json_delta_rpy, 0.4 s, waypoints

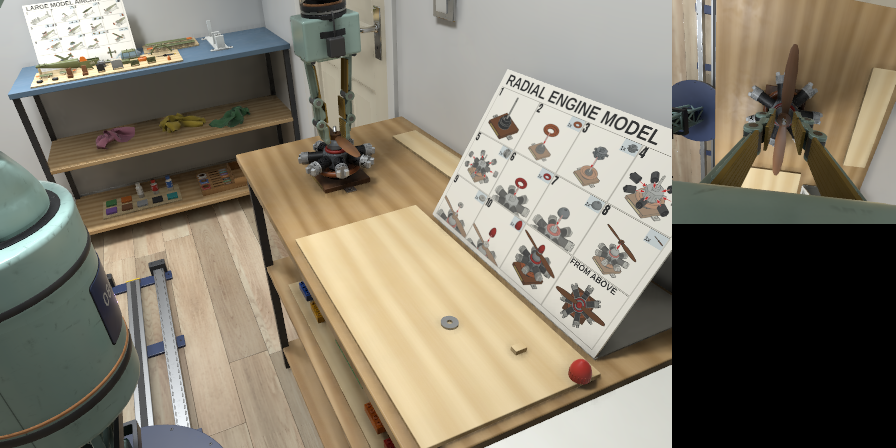R 645 261 922, 0 1 -100, 100 2 0, 34. Camera 292 -753 1353, 26 80 -53, 93 -36 -9

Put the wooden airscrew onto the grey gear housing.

{"arm": {"position": {"x": 16.5, "y": -0.3, "z": 44.4}, "rotation": {"roll": 0.0, "pitch": 0.2, "yaw": 12.7}}}
